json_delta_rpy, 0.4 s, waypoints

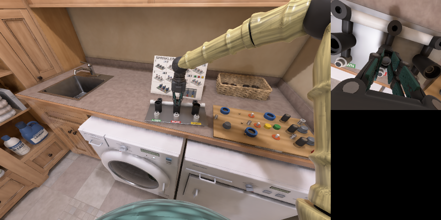R 766 -8 100, 0 0 -100, -2 -100 0, 19. Base. Camera 135 8 558, 76 7 -65, 10 -100 0

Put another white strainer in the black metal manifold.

{"arm": {"position": {"x": 0.2, "y": -0.3, "z": -1.2}, "rotation": {"roll": 0.0, "pitch": 0.1, "yaw": 0.0}, "grip": 0.27}}
